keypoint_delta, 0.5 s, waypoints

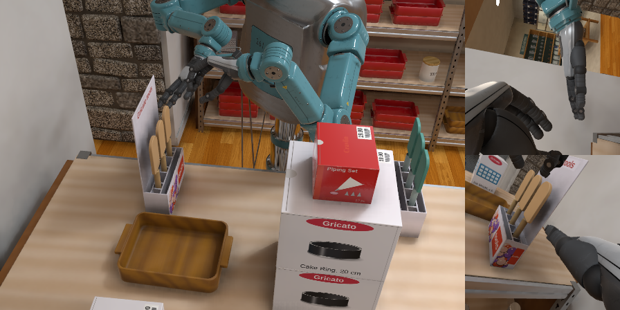R -114 800 1176, -5 96 -29, -68 -25 -69, 28, tips 56 104 74, 27 141 101, 4 154 102. L -82 677 1055, -66 74 -17, 58 36 -73, 27, tips 15 -26 124, 21 -68 125, 4 -68 125. Camera 2041, 0 64 77, 100 0 0

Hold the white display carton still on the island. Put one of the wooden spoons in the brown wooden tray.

R553556431440500514449484501t500500500i500502497m500500500 L446502521499441417493474432t500499500i500500500m500500500
